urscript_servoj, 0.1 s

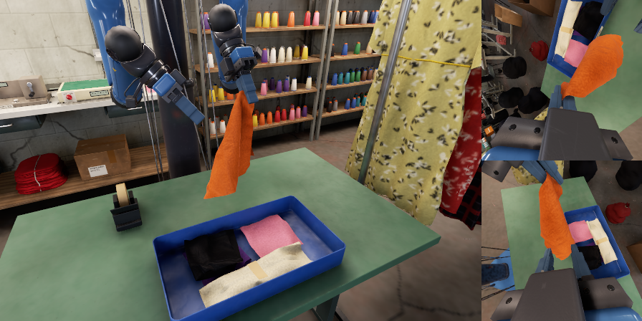R joints -2 6 123 38 -107 -64, 477 -67 317, 23 60 -76, 97 -14 18, 36. L joints -29 9 129 -22 -108 -64, 499 77 347, 57 10 -82, -80 -15 -58, 6. Torso joints 806. Base. Camera 1112 -232 548, -79 36 -49, 42 91 -1
servoj([-0.0419, 0.1122, 2.1486, 0.6688, -1.8647, -1.1226]) # right
rq_move(156) # right
servoj([-0.5024, 0.1584, 2.2516, -0.3868, -1.8840, -1.1106]) # left
rq_move(239) # left
set_torso([0.806])
set_base([0.000, 0.000, 0.0000])

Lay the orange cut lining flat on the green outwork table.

servoj([0.0138, 0.1173, 2.1453, 0.7349, -1.8919, -1.1335]) # right
rq_move(146) # right
servoj([-0.4986, 0.1518, 2.2574, -0.3860, -1.8761, -1.1116]) # left
rq_move(242) # left
set_base([0.000, 0.000, 0.0001])
